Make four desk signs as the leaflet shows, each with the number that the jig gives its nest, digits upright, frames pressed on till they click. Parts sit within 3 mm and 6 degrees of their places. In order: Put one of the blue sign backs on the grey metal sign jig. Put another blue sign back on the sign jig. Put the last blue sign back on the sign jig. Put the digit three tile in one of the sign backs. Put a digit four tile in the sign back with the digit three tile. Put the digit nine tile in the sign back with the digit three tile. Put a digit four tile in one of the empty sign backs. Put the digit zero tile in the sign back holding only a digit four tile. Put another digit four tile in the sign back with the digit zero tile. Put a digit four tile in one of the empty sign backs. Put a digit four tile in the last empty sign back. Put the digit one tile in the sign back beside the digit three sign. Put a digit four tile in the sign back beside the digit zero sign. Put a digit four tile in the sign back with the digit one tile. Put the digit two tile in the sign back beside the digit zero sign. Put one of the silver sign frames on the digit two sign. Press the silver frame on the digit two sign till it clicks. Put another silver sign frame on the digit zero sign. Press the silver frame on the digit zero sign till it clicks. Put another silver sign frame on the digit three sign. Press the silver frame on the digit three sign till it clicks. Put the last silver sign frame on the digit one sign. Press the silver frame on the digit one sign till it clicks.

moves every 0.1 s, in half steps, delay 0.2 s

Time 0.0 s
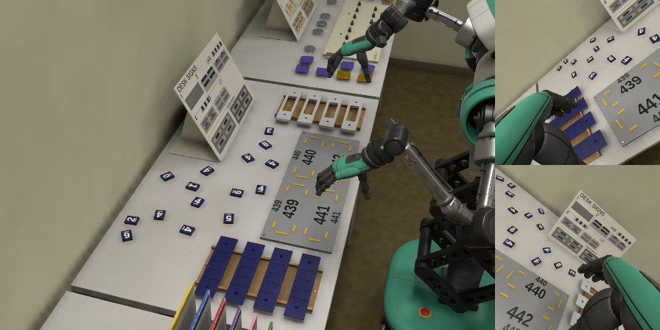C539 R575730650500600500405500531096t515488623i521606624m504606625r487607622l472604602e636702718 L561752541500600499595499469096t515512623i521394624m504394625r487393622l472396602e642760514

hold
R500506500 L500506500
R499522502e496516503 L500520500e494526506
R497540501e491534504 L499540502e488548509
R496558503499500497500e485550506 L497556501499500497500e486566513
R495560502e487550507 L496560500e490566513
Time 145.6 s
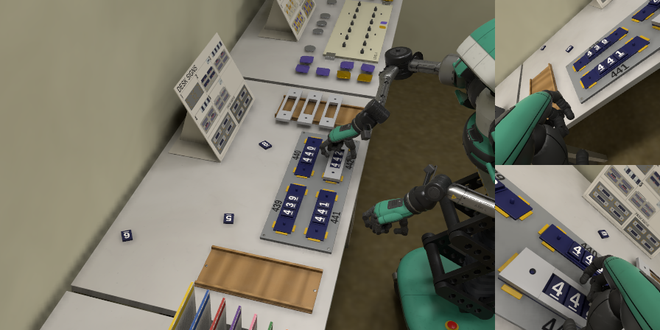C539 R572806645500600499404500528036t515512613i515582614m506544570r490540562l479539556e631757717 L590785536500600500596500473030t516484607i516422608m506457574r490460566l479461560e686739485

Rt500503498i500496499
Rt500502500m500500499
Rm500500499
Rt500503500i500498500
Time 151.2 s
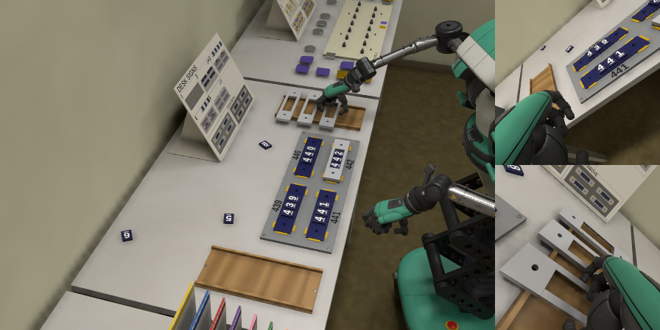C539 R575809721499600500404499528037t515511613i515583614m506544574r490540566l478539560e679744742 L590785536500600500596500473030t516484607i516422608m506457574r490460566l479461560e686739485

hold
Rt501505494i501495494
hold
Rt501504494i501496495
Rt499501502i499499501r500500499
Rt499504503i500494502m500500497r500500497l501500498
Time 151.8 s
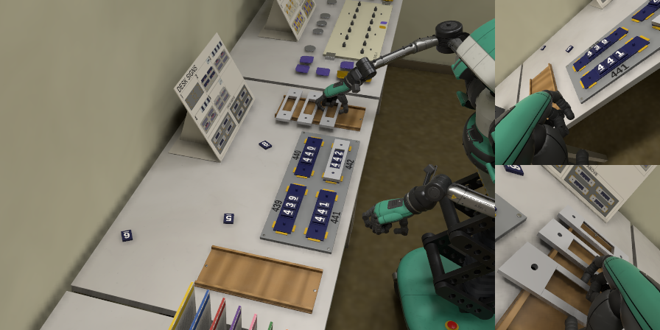C539 R576809721499600500404499528032t516515608i516579609m506544575r490540566l478539560e679744742 L590785536500600500596500473030t516484607i516422608m506457574r490460566l479461560e686739485

Rt500508502i501490500
R500492500t501510499i502490498m500500497r500500497l501500497
R500482500m500500497r500500497
R496470491m500500497l501500497
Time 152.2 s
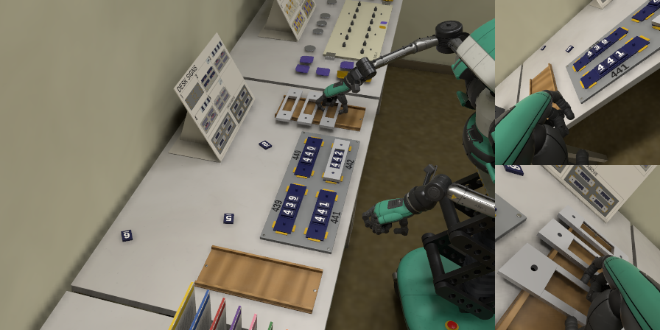C539 R576809721499600500404499528031t515515611i516578611m506544572r491540564l479539558e679744742 L590785536500600500596500473030t516484607i516422608m506457574r490460566l479461560e686739485

R490460476m500500497r500500497
R483462452m500500497l500500498
R475470426m500500497r499500497l500500498
R465482403
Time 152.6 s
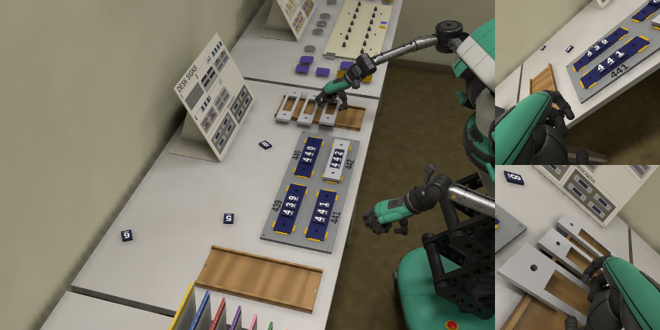C539 R574803718499600500404499528031t515515611i516578611m506544568r491540560l480539555e678743742 L590785536500600500596500473030t516484607i516422608m506457574r490460566l479461560e686739485

R458490387m500500497r500501498l500501498e408518476
R454494378e398518466
R454496373e395516458
R455500372m500501499r499501499l500501499
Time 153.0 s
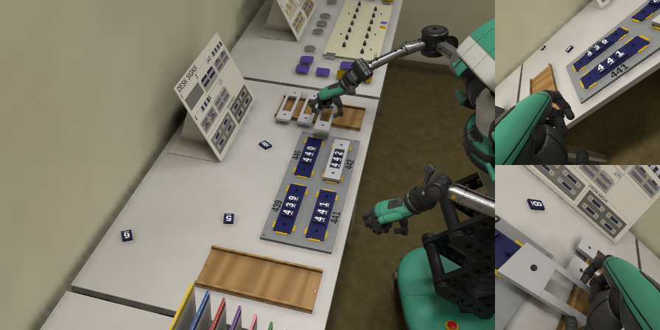C539 R567800698499600500404499528031t515515611i516578611m506544565r490540558l479540553e665747740 L590785536500600500596500473030t516484607i516422608m506457574r490460566l479461560e686739485

R455500374
R457500380
R462504392t501510498r500502499l500501499
R467508406e436510434
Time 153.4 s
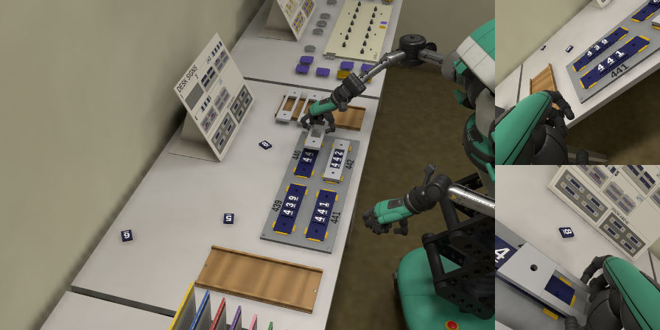C539 R557800673500600500404500528031t516515611i516578611m506545563r490541557l478541552e644750730 L590785536500600500596500473030t516484607i516422608m506457574r490460566l479461560e686739485

R474512424e448506441
R482516446
R491524472
R495518488
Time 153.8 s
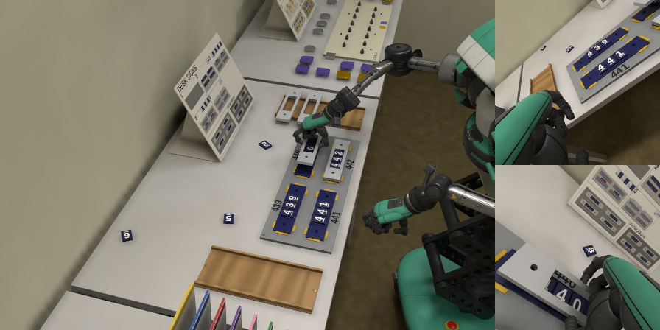C539 R550802655500600500404500528031t516515611i516578611m506545563r490543556l478542551e630753717 L590785536500600500596500473030t516484607i516422608m506457574r490460566l479461560e686739485

R499510497
hold
hold
R500498500
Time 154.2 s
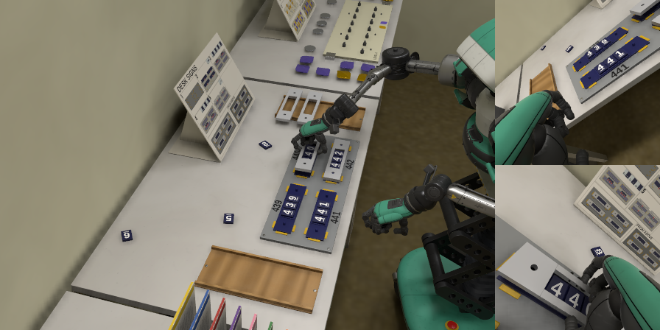C539 R549805653500600500404500528031t516515611i516578611m506545563r490543556l478542551e627755713 L590785536500600500596500473030t516484607i516422608m506457574r490460566l479461560e686739485

hold
R500502500
R501506498501502498500
R501510498
R498512499
R499514502
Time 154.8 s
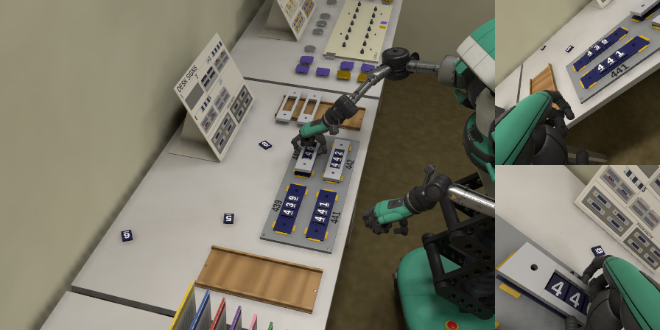C539 R549806653500600500404500529031t516515611i516578611m506545563r490543556l478542551e627755713 L590785536500600500596500473030t516484607i516422608m506457574r490460566l479461560e686739485

R500514500
hold
hold
R500502500
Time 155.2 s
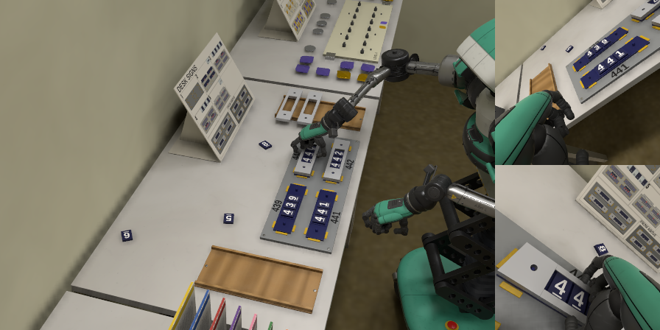C539 R549809653501600500404501529031t516515610i516578610m506545563r490543556l478542551e627756713 L590785536500600500596500473030t516484607i516422608m506457574r490460566l479461560e686739485

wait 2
R500498500501500498500t501505499i500495499
R500496500t500500501i500499500
R500496500t500499502i500501502
R500494500t499499503i500501503
R501484498499500502500i500501503
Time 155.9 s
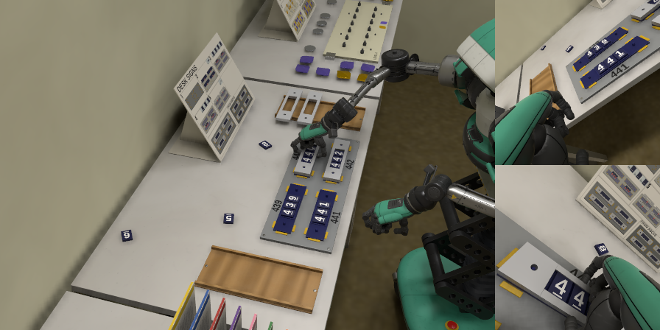C539 R549809653501600500404501529032t516514611i516578610m506545563r490543556l478542551e627756712 L590785536500600500596500473030t516484607i516422608m506457574r490460566l479461560e686739485

R501478498498498503500t499500502
R501482498t500500501
Rt501500500m500500502r500499501l500499501
Rt501499499i500501500m500499506r500497503
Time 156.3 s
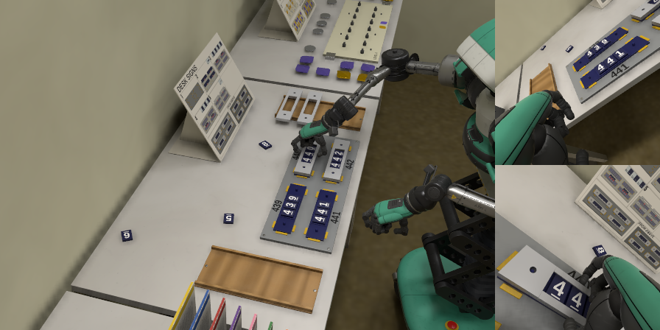C539 R549806652500600500404500528034t515513614i516580614m506545563r490543556l478542551e627755713 L590785536500600500596500473030t516484607i516422608m506457574r490460566l479461560e686739485

Rt500498499i500502500m500500506r500498506l501498505
Ri499502500m500500506l501499504
Rt500504493i500497493m500500506r500500507l501499507
hold
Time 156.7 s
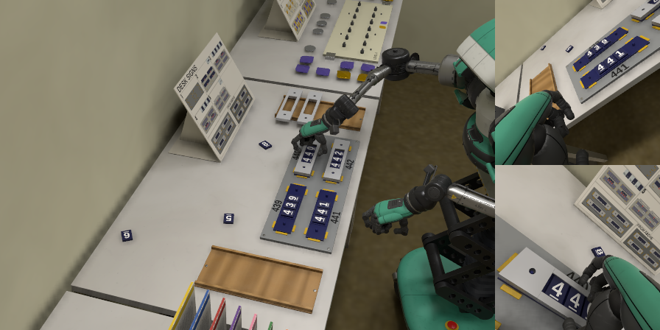C539 R549806652500600500404500528036t516512613i516581614m506544569r490540560l478540554e627755713 L590785536500600500596500473030t516484607i516422608m506457574r490460566l479461560e686739485

Ri501496495
Rt500504498i500496499
Rt500502500i500498500
Ri500499500
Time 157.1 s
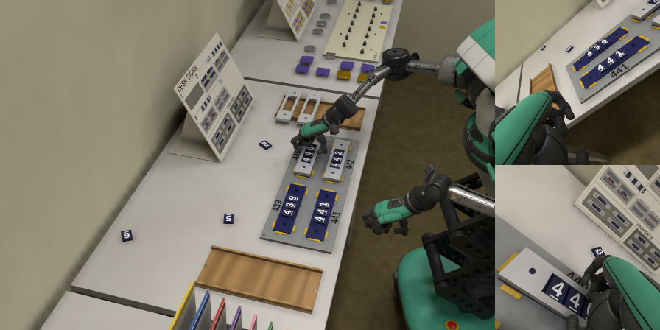C539 R549806652500600500404500528029t516516607i516578607m506544574r490540566l479539559e627755713 L590785536500600500596500473030t516484607i516422608m506457574r490460566l479461560e686739485

Rt500502500i500498500
Rt501506499i501494499m500500497r500500497l500500498
R500500500t500501500i500499500m500499500r500500499l500499500
R500506500m500500501r500500501
R500512500m500500502l500500501
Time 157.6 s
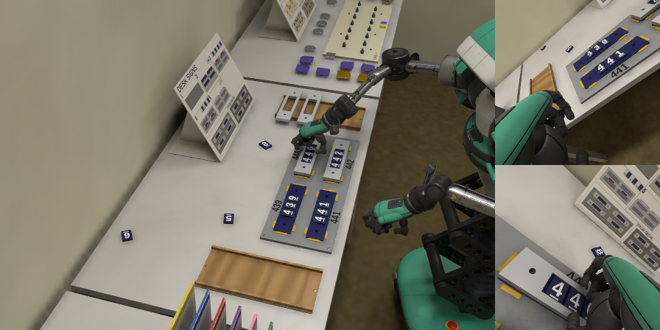C539 R549806652500600500404500528023t516520606i517573607m506544573r490540565l479539559e627755713 L590785536500600500596500473030t516484607i516422608m506457574r490460566l479461560e686739485

R502516501r500500501
R502518501
R502522501t501499500i500501501
R502526501
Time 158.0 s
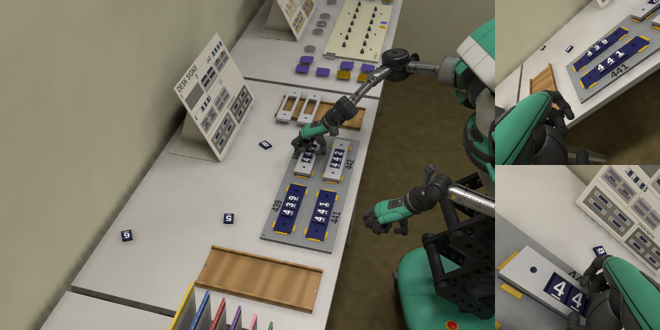C539 R549807652499600500404500528024t516520606i517573607m506544574r490540566l479539560e627756713 L590785536500600500596500473030t516484607i516422608m506457574r490460566l479461560e686739485

R502528501i500501502
hold
hold
R502520501i499502502
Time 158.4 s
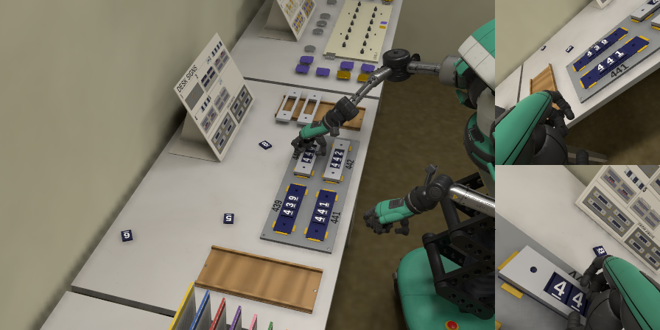C539 R549808652499600499404499528024t516520606i517574606m506544574r490540566l479539560e628756713 L591785536500600500596500473030t516484607i516422608m506457574r490460566l479461560e686739485

R502510501i499502503e498494499
R502500501
R502488501t502498501
R502486501t500500501
R500488500
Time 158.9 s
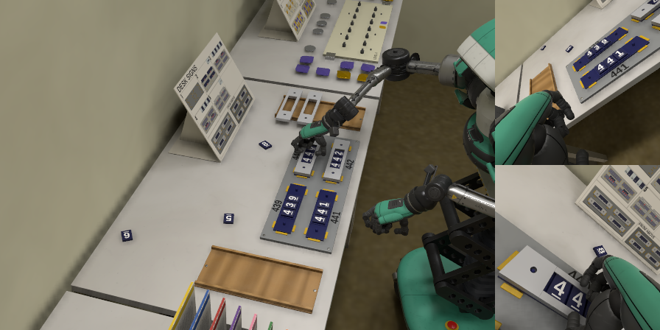C539 R549807652499600499404499528024t516519606i516574607m506544574r490540566l479539560e627755713 L590785536500600500596500473030t516484607i516422608m506457574r490460566l479461560e686739485

Rt499501500i500499499
hold
hold
R500490504t500497500i500502499
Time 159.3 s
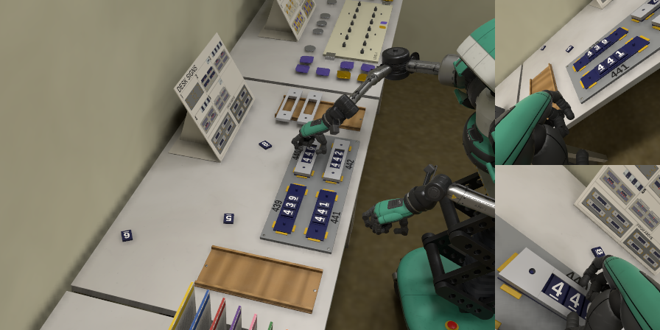C539 R549805652500600500404500528025t516519607i516575609m506544574r490540566l479539560e627755713 L590785536500600500596500473030t516484607i516422608m506457574r490460566l479461560e686739485

R500480512t499492506i499508506
R503480536
R505490565
R508498596
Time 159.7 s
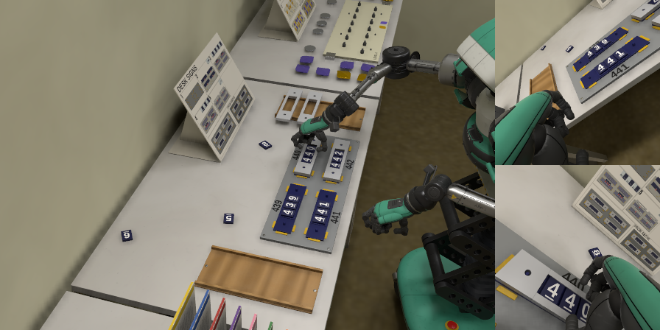C539 R549803654499600499404500528033t516514610i515580612m506544574r490540566l479539560e628754714 L590785536500600500596500473030t516484607i516422608m506457574r490460566l479461560e686739485

R510500618e562486565
R511500632e574482569
R512498644e578484562
R512500646e581482556
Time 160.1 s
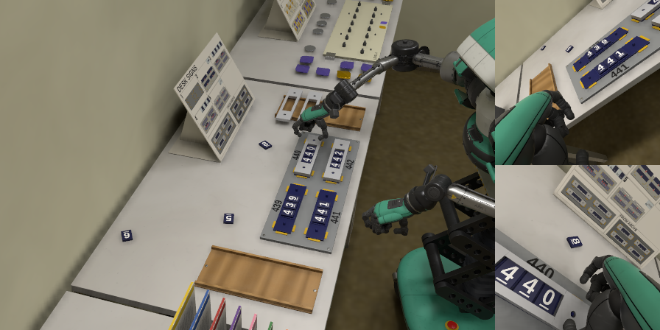C539 R551802674499600500404499528037t515511613i515583614m506544574r490540566l479539560e637752724 L590785536500600500596500473030t516484607i516422608m506457574r490460566l479461560e686739485

R511500648
R512502639
R509500628
R509500608
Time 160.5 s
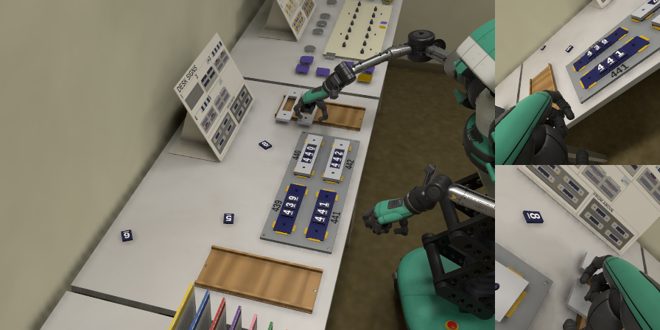C539 R554802703499600500404499528037t515511613i515583614m506544574r490540566l479539560e653749735 L590785536500600500596500473030t516484607i516422608m506457574r490460566l479461560e686740485

R507500586
R506506558
R503508536
R500506516
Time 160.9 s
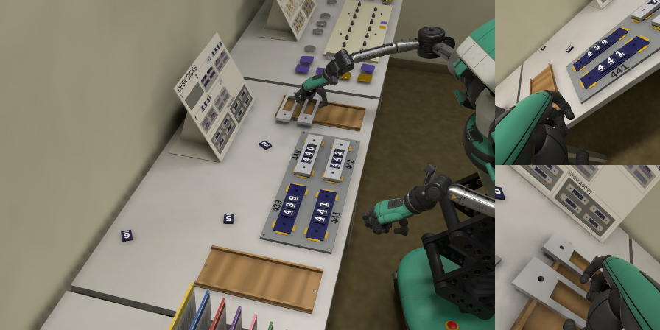C539 R556802723499600500404499528037t515511613i515583614m506544574r490540566l479539560e662747739 L590785536500600500596500473030t516484607i516422608m506457574r490460566l479461560e686740485

hold
R500500500
hold
hold
R501508498
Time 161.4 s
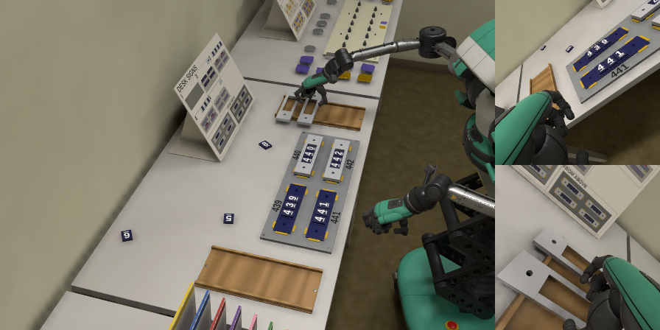C539 R556804727499600500404499528037t515511613i515583614m506544574r490540566l479539560e663747739 L590785536500600500596500473030t516484607i516422608m506457574r490460566l479461560e686740485

R501516498
R500522500
R500522500
R500518500
R500512500
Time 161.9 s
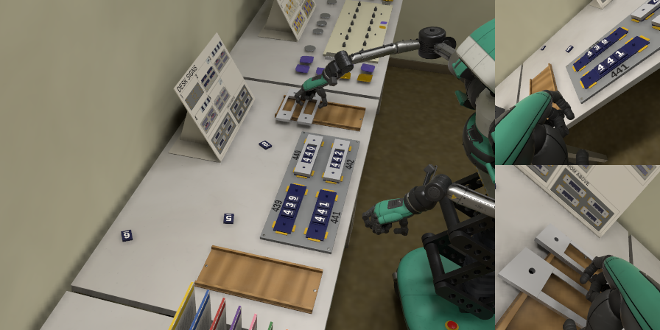C539 R556806727499600500404499528037t515511613i515583614m506544574r490540566l479539560e663748739 L590785536500600500596500473030t516484607i516422608m506457574r490460566l479461560e686740485

R500506500
hold
hold
hold
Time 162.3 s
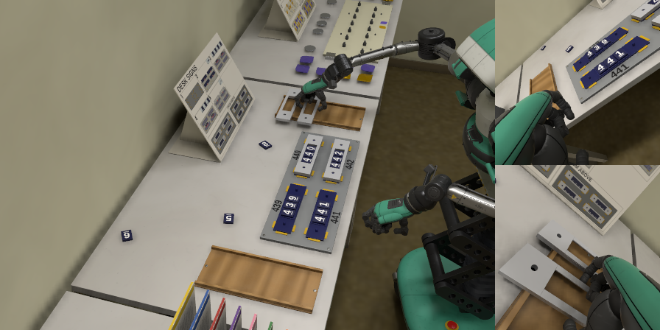C539 R556809727499600500404499528037t515511613i515583614m506544574r490540566l479539560e663748739 L590785536500600500596500473030t516484607i516422608m506457574r490460566l479461560e686740485

Rt501505494i501495493
hold
Rt501504495i501496495
Rt499501502i499499502m500500499
Rt499504503i500494502m500500497r500500497l500500498
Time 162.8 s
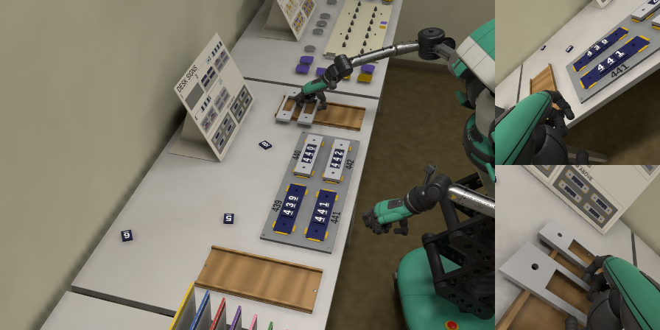C539 R556809727499600500404499528032t516515608i516580608m506544574r490540566l479539560e663749739 L590785536500600500596500473030t516484607i516422608m506457574r490460566l479461560e686740485

Rt500508501i501490500l501500497
R500492500t500510499i501490498m500500497r500500497
R500480500t501510498m500500497r500500497l501501497
R500466488m500500497r500500497
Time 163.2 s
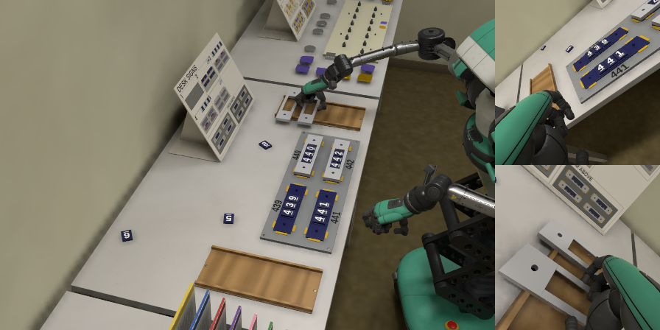C539 R556809727499600500404499528031t515515610i515578611m506544572r490540564l479539557e663748739 L590785536500600500596500473030t516484607i516422608m506457574r490460566l479461560e686740485

R495458468m500500497r500500497l500500498
R489460437m500500497r500500497l500500498
R484472409e460498485
R480484384m500500497r500501497l500501498e445502476
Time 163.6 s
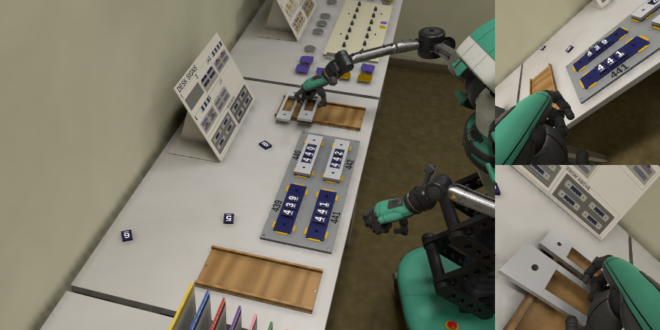C539 R556803723499600500404499528031t515515610i515578611m506544568r490540560l479540554e663748739 L590785536500600500596500473030t516484607i516422608m506457574r490460566l479461560e686740485

R478490367e432508467
R478496359e423514457
R477498357m500501498r499501499l500501499e416514446
R477498357e415512439
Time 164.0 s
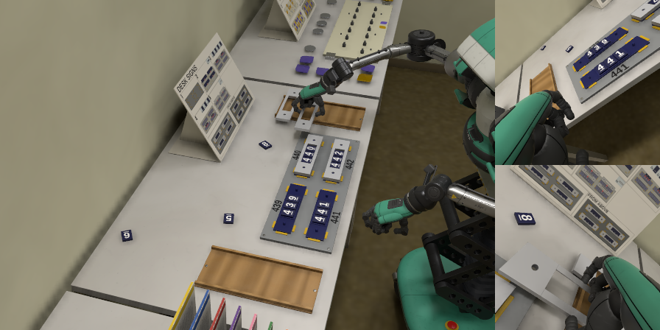C539 R551800699499600500404499528031t515515610i515578611m506544565r490541557l479541552e653748735 L590785536500600500596500473030t516484607i516422608m506457574r490460566l479461560e686739485

R478500355e417510431
R478498355r500502499
R475496356
R477498357
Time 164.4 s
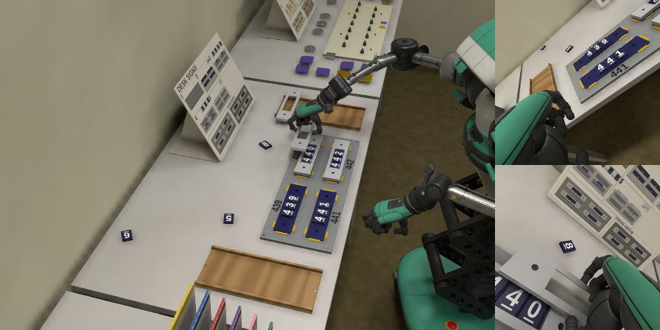C539 R546800670500600500404500528031t516515610i515578611m506545563r490542556l478542551e636751723 L590785536501600500596500473030t516484607i516422608m506457574r490460566l479461560e685740485

R477498357e433502390
R478498355e442496383
R475496356e451494374
R478500355e462498367
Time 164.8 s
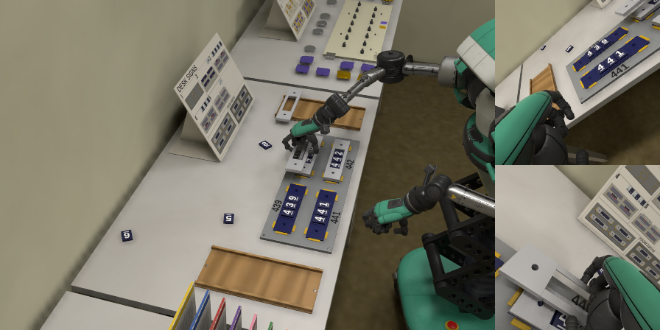C539 R540800641500600499404500528031t516515610i515578611m506545563r490543556l478542551e621753704 L590785536500600500596500473030t516484607i516422608m506457574r490460566l479461560e686739485

R475498356e474496357
R477500361e488494354
R478502371e503492355
R482508389
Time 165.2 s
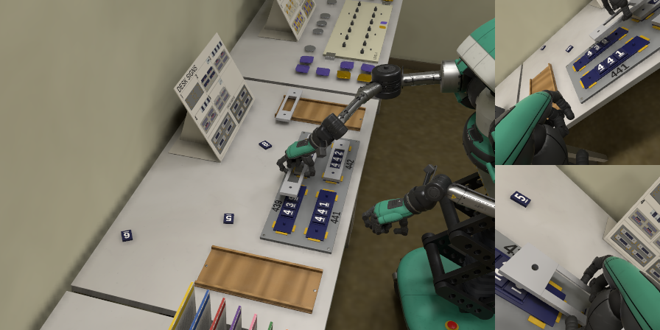C539 R535800612501600500404501528031t516515610i515578611m506545563r490543556l478542551e612752677 L590785536501600500596499473030t516484607i516422608m506457574r490460566l479461560e685739485

R484514409
R489520437
R493524464
R495522488
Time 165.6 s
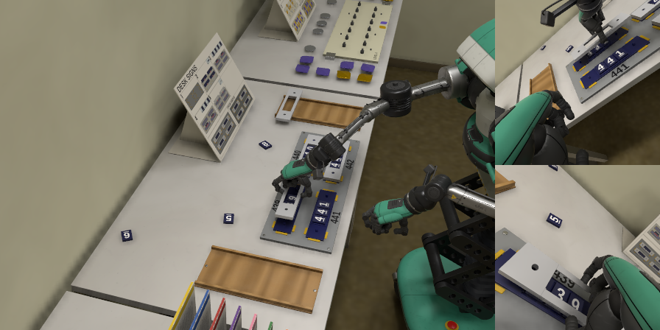C539 R532802591501600500404501528031t516515610i515578611m506545563r490543556l478542551e614750649 L590785536501600500596500473030t516484607i516422608m506457574r490460566l479461560e685739485

R497512498
hold
hold
hold
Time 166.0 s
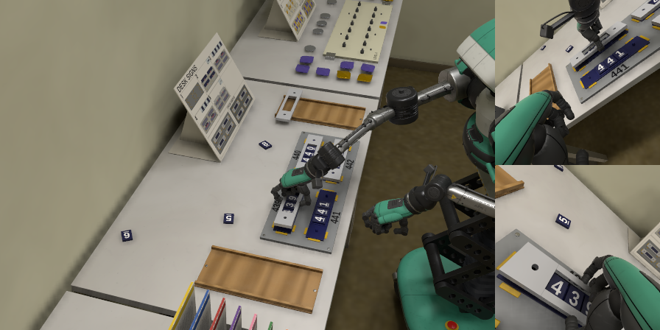C539 R531806588500600500404501528031t516515610i515578611m506545563r490543556l478542551e617751640 L590785536501600500596500473030t516484607i516422608m506457574r490460566l479461560e686739485

R498502499
R498504499503500499500
R499508497
R500510500
R500514500
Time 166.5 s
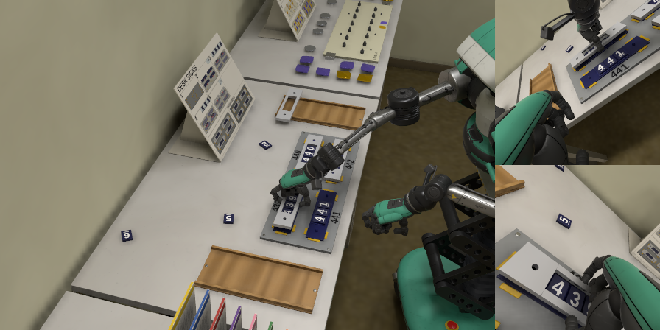C539 R531807588501600500404501528031t516515610i515578611m506545563r490543556l478542551e618751638 L590785536501600500596500473030t516484607i516422608m506457574r490460566l479461560e686739485

R499514502
R500510500
hold
hold
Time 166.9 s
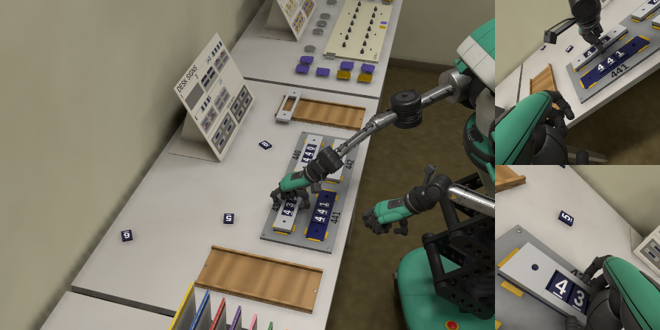C539 R530810588501600501404501528031t516515610i515578611m506545563r490543556l478542551e620752636 L590785536500600500596500473030t516484607i516422608m506457574r490460566l479461560e686739485

Rt500505499i500495499
R501498498t500499500i500499500
R500496500t500499502i500501502
R500494500i500501503
R502486501t499500503i500501503
R503478499497500501500
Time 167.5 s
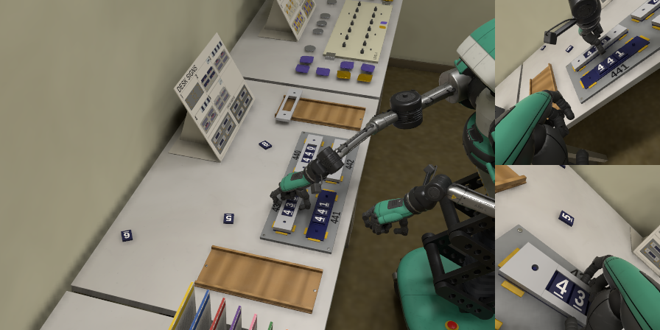C539 R530809588501600501404500528033t515514610i515579611m506545563r490543556l478542551e620752635 L590785536500600500596500473030t516484607i516422608m506457574r490460566l479461560e686739485

R502480501t500500502
Rt501500500
R500498500t501499500i500501500m500499505r500498504l500499501
Rt500498499i500502500m500500506r500499503l501498505
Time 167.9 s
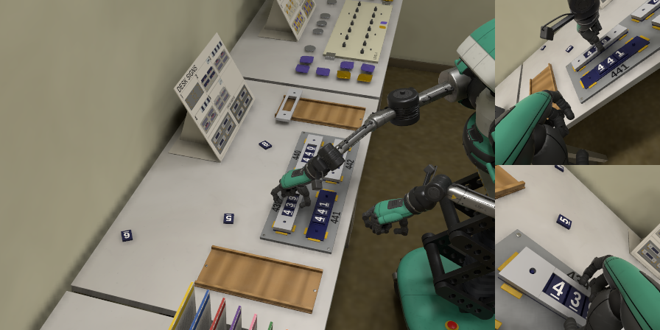C539 R531806588500600500404500528034t515513614i515580614m506545563r490543556l478542551e618751639 L590785536500600500596500473030t516484607i516422608m506457574r490460566l479461560e686739485

Rm500500506r500498507l500499504
Rm500500506r500500504l500499503
Rt501504494i501496494m500499506r500499506l500499505
Rl501499504
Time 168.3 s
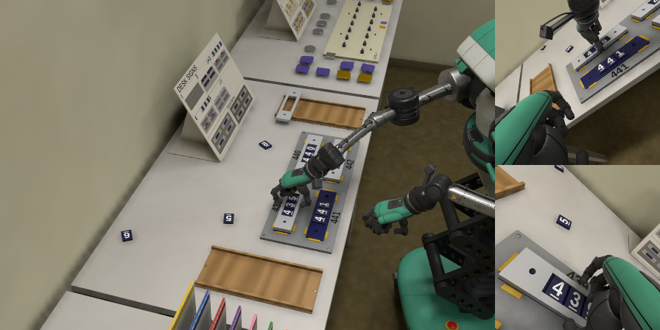C539 R531806587500600500404500528036t515512613i515582614m506544569r490541560l478540555e618751639 L590785536500600500596500473030t516484607i516422608m506457574r490460566l479461560e686739485

Rt501504495i501496495
Rt500504498i500496498
Rt500502500i500498499m500500499
Rt500502500i500498500m500500499
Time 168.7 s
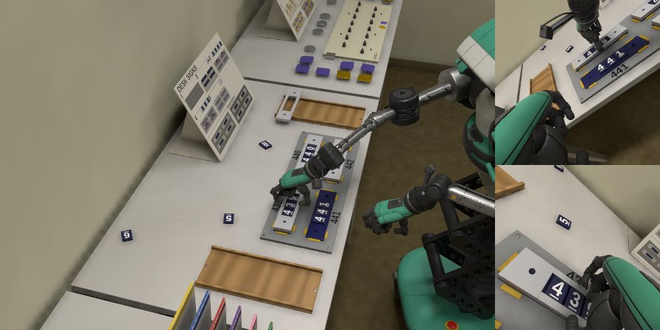C539 R531806587500600500404500528029t516516607i516578608m506543574r490540566l479539559e618751639 L590785536500600500596500473030t516484607i516422608m506457574r490460566l479461560e686739485

Rt500502500i500498500
Rt501506499i501494499m500500498r500500498l500501498
R500502500t500501500i500500501m500500501r500499500l500501500
R500506500t500499500i500502501r500500501l500500501
R502512501r500500501
